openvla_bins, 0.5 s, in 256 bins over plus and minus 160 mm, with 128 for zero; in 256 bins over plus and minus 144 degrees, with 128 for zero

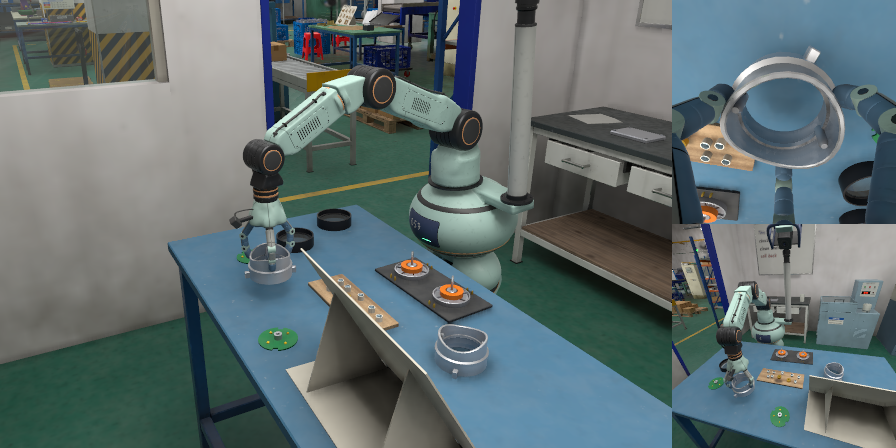R -163 78 1471, 1 92 39, -21 -38 90, 92, tips 0 -55 147, 46 26 146, -47 27 147. Base. Camera 749, 0 -92 -39

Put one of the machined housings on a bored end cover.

216 92 141 128 124 126 139 128 128 128 128 128 128 128 128 128 128 128 128
